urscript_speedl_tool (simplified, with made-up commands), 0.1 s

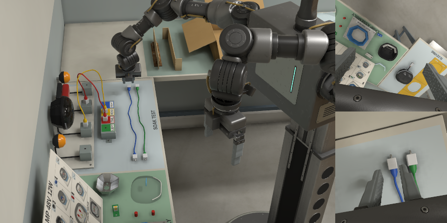R -168 1333 1917, -6 87 48, 99 0 12, 28. L 143 859 952, 0 100 0, 48 0 -87, 110. Base. Camera 1397, 1 62 79, 100 -1 0

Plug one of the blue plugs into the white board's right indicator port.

right: speedl(in_tool([-0.001, 0.002, 0.004, -0.01, 0.00, 0.04]), a=5)
right: rq_move(191)
left: speedl(in_tool([0.000, 0.000, 0.000, 0.00, 0.00, 0.00]), a=5)
left: rq_move(0)
set_base([0.000, 0.000, 0.00])
